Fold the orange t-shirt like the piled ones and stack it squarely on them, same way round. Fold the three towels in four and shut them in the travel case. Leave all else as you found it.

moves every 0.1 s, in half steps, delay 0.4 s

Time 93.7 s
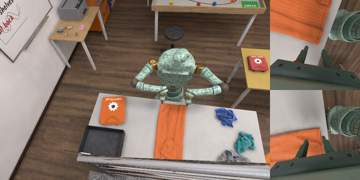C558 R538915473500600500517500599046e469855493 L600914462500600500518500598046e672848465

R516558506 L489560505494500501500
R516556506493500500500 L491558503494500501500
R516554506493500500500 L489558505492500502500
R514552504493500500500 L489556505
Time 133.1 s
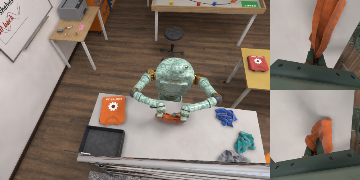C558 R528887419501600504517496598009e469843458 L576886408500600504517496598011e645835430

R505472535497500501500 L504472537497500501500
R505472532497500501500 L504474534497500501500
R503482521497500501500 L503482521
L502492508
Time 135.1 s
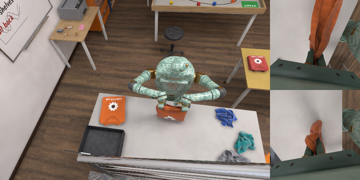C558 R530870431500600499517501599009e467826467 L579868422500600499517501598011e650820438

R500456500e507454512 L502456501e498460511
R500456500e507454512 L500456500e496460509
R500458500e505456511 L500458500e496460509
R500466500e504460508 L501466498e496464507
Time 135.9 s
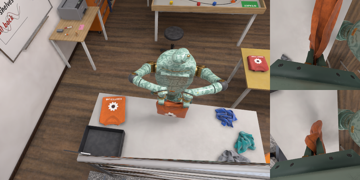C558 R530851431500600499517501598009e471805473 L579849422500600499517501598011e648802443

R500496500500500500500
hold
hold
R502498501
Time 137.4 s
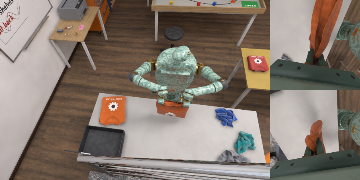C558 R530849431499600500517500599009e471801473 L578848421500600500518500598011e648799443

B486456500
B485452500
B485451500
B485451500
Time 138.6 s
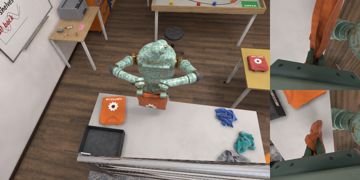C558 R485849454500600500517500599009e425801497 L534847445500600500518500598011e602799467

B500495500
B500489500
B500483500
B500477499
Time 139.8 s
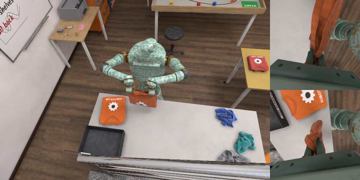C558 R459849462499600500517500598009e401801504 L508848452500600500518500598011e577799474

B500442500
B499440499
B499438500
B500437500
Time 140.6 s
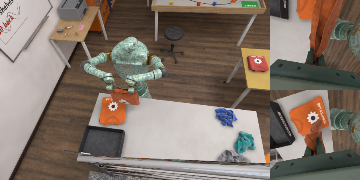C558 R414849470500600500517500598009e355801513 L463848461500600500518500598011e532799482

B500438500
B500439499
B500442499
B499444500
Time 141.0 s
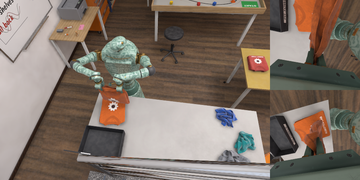C558 R387849476500600500518500598009e329801518 L435847466500600500518500598011e505799487

B499447500
B499451500
B500455500
B500459500
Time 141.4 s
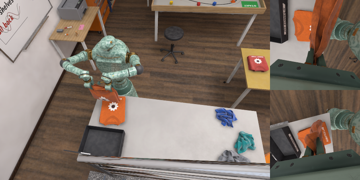C558 R361849480500600500518500598009e303801523 L410848471500600500518500598011e480799492

B500463500
B500468500
B500472500
B500478499
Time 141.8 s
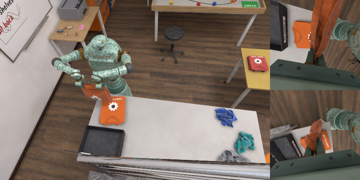C558 R340849485500600500518500598009e282801527 L389847475500600500518500598011e459799496

B500483500
B500489500
B500494500
B500497502
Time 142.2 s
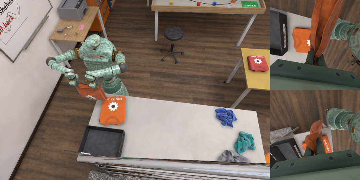C558 R327849487500600500518500598009e269801530 L375847477500600500518500598011e445799499

B500497507
B500494514
B500490521
B500485528
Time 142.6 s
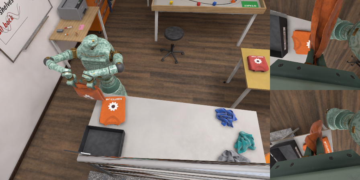C558 R321849488500600500518500598009e263801531 L370847478500600500518500598011e440799500

B500482534
B501479541
B501476547
B501473553
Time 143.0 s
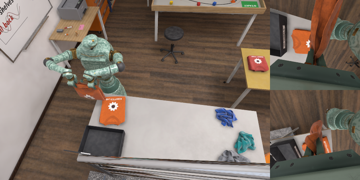C558 R323849487500600500514500599009e263801527 L372847479500600500515500599011e441799503

B501471559
B502468564
B502465568
L500500500500498500500 B503463572
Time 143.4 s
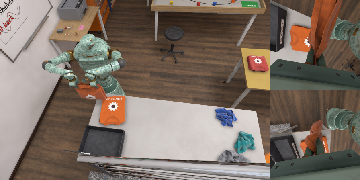C558 R327849484500600500503500600009e263801517 L377847482500600500503500600011e442799513

B503462576
B503460580
B503459583
L499498502 B503458584
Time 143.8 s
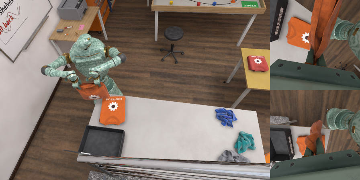C558 R335849480500600499484500599009e265801501 L384847487500600499485501599010e442799530

B503457585
B503456587
B504456588
B504456587
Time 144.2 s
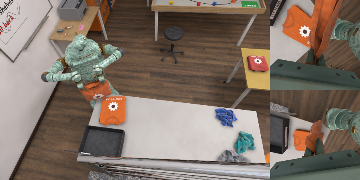C558 R345849477500600499462501593009e273801481 L391848495500600499462501593010e438799551

B504457586
B503458584
B503459582
B503459580
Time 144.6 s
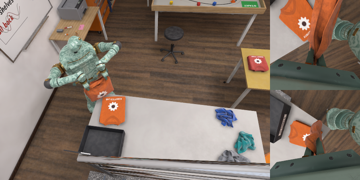C558 R357849477500600499440501580009e286801463 L397847506500600499440501580010e428799572

B503461577
B502463573
B502465569
B502467565
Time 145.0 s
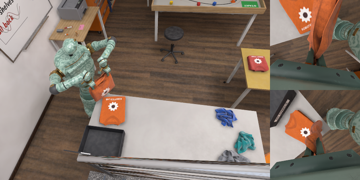C558 R368849479500600499422501563009e303801448 L399848517500600499422501563010e414799589

B502470560
B501473554
B501476548
B501479542
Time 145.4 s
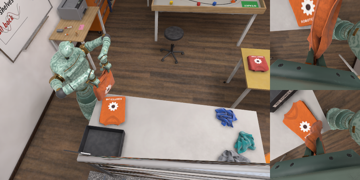C558 R377849483500600499410501544009e320801439 L399848527500600500410501544010e398799600

B501482536
B500485529
B500489522
B500492515
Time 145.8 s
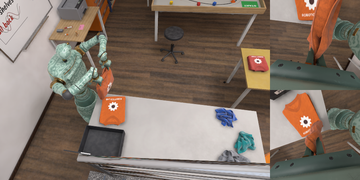C558 R383849488500600500404501529009e334801435 L398848535501600500404501529010e384799607

B500496509
hold
B501500500
B503499499
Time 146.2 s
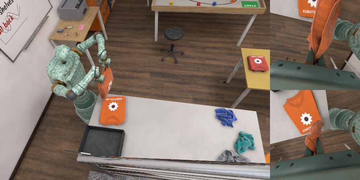C558 R386849490501600500402501520009e342801433 L397848539501600500402501520010e377799609

B505498500
R499500497502498501500 B506497500
B507497500
B508497500
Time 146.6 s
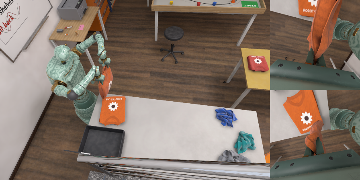C558 R386849491501600500402501519009e343801433 L396848540501600500402501519010e375799610

B508496500
B509496500
B510496500
B510496499
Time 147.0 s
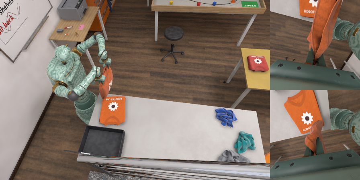C558 R389849489500600500402500518009e345801431 L399848538501600500402501519010e378799608

B509496499
B509496500
B509496500
B508497500
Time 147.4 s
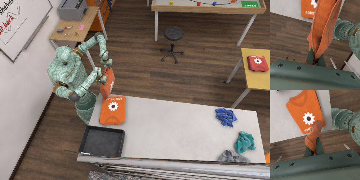C558 R392849487500600500402500518009e349801429 L402847536501600500402501519010e381799606

B507497500
B506497500
B504498500
B503499500
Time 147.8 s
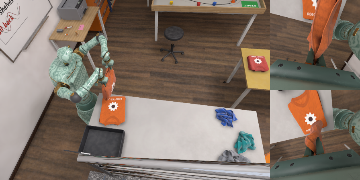C558 R395849485500600500402500519009e352801426 L405847533501600500402501519010e385799603

hold
hold
hold
hold
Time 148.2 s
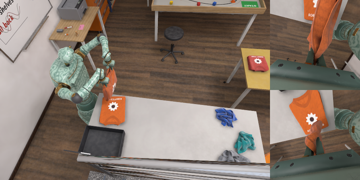C558 R398849483500600500402500519009e354801425 L408848532501600500402501519010e387799602

hold
hold
hold
hold
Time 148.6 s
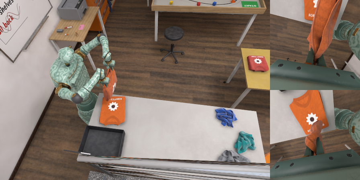C558 R398849483500600500402500519009e355801425 L408848532501600500402501519010e387799602

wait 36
R509498497500488500500 L487500501500488500500
R519498496500478500500 L476500500500476500500
R522498496500472500500 L473500501502472501500
R522500496498470499500 L474500499501470503500
R524498497498472499500 L472498498499470502500
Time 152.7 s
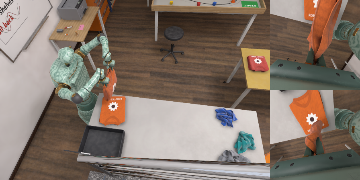C558 R398849483500600500402500518009e355801425 L408848532501600500402501518010e387799602

R523498498500472500500 L472498495500472500500
R522498500500470500500 L472498495500472500500
R521500502500472500500 L473500494500470500500
R522500503498472499500 L474498492500470500500
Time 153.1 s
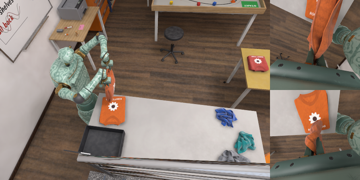C558 R403849482500600500400500498009e357804426 L403848532500600500400500498010e385796602

R521500505498472499500 L474498492500472500500
R520498506500472500500 L475498490500472500500
R520498506500470500500 L476498489499472502500
R519500508501470498500 L476498489499472502500
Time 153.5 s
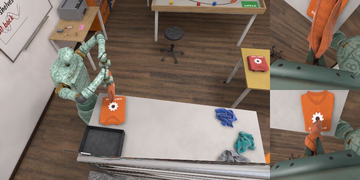C558 R408849482499600500402499478009e360807429 L397848531500600500403500477010e383792602

R519500508499472497500 L476500486500470500500
R518498509498472499500 L477498484500470500500
R517498511500472500500 L477498484500472500500
R517498514500470500500 L478498485500472500500
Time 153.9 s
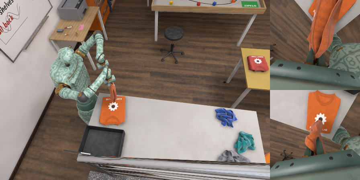C558 R413849483499600500409499458009e363810432 L392848528500600500409500458010e381788600

R517500514500472500500 L480500484500472500500
R517498514500472500500 L479498481498472499500
R514498514500472500500 L479498481498470499500
R513500516498470499500 L482498481500470500500
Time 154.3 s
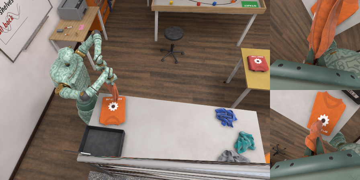C558 R417849485500600500420500441009e366812436 L387848525500600501420500441010e378784597

R513500516499470497500 L483500479500472500500e495492479
R513498516501472498500 L484498477500472500500e501498481
R511498519500472500500 L484498477497470501500e499496480
R508500520498472499500 L484498477497470501500e499498480
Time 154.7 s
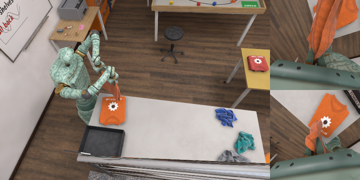C558 R421849488499600500433500425009e369814441 L383848522500600500434500425010e375780593

R508498520498472499500 L486500478500472500500e503502478
R508498517500472500500 L488500478500472500500e507508478
R507498519500470500500 L491498474500472500500e507506478
R505500521500470500500 L491500474498472499500e501502477
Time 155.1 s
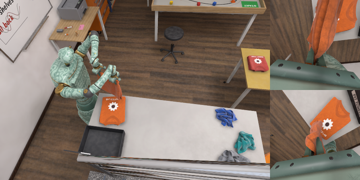C558 R424849492500600500450500413009e371816447 L380848517500600500451500413010e374779589

R504498522500472500500 L491498474498472499500e500500476
R502500523501472498500 L492498476498470499500e501502474
R502498523501472498500 L493498474500470500500e501502474
R500500522500470500500 L495500472500472500500e501504474
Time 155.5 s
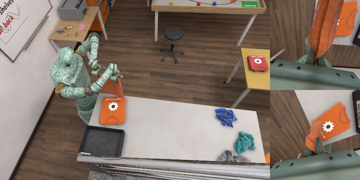C558 R425849496500600500469500405009e372818452 L378848512500600500469500405010e375780584

R501500520498472499500 L495500475500474500500e504506476
R500500514498482499500 L497498486498482499500e503506488
R498498506500494500500 L499498494e502502497
hold
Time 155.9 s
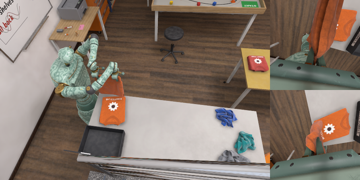C558 R426849501500600501489501401009e373820457 L377848506500600500489500401010e375780579

R498496499
hold
hold
hold
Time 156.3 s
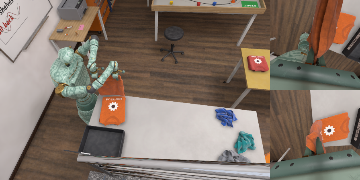C558 R426850503500600500499500400009e374820460 L376848503500600500499500400010e376781575

hold
hold
hold
hold
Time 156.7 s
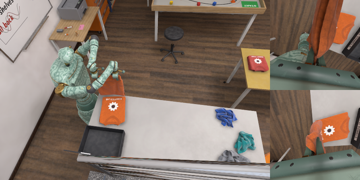C558 R426850503500600500499500400009e374820460 L376848503500600500499500400010e376781575

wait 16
R499522512 L498522513
R499546523 L498546525
R499560531 L500558529
R500558529 L499558526
R498552521 L498554521
R497546512 L497546512
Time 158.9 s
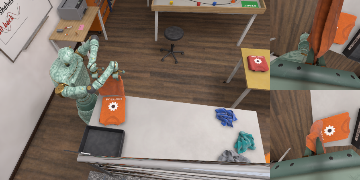C558 R426853504500600500499500400009e374821460 L376851505501600500499500400010e377781576

R499538502 L498538503
R500530493 L500530493
R498518477 L498518477
R497510464 L497510464
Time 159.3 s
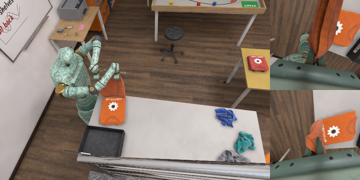C558 R426865509500600500499500400009e375830462 L376863510500600500499500400010e381786579

R498506453 L498506453
R499504448 L499504448
R499504444 L499504444
R497502443 L499504444500498500500
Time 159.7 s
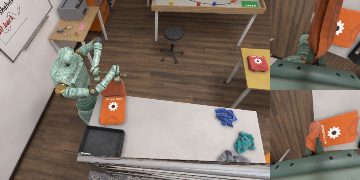C558 R426871507500600500499500400009e375835460 L376869507500600500499500400010e383789577

R497504443 L499504444503498499500
R499506444503498499500 L499506444503500499500
R499512444504498501500 L499512444503500499500e496532445
R497516443504500501500 L499514444503498499500e505552446
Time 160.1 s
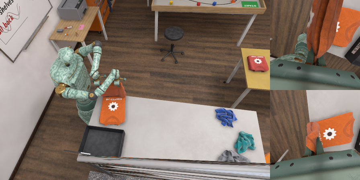C558 R426872496500600500499500400009e374837451 L376870496500600500499500400010e382791566

R499516444504500501500 L499518444503498499500e507562447
R500518447504500501500 L500518447504500498500e501560448
R499510466 L499512466e499540466
Le501516491
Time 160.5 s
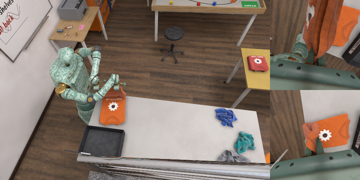C558 R426874484500600503499503400009e371840441 L376873484500600503499503400010e381796554

hold
hold
R499498502500498500500 L499498502500498500500
R498498499
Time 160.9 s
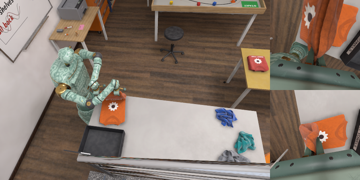C558 R426877474500600505499505400009e368844434 L376876475500600506499506400009e381807544

hold
hold
hold
hold
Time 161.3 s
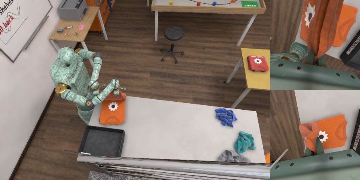C558 R426877475500600505499505400009e368844434 L376876475500600505499505400009e381808544

R501500503 L501500503 B500499500
R502498508 L503500507 B499496500
R502498511 L504498512 B499494501
R504498512 L503498514 B498491501
R506498516 L505498518 B498489501
R507498522501500498500 L507500522500500500500 B498488502
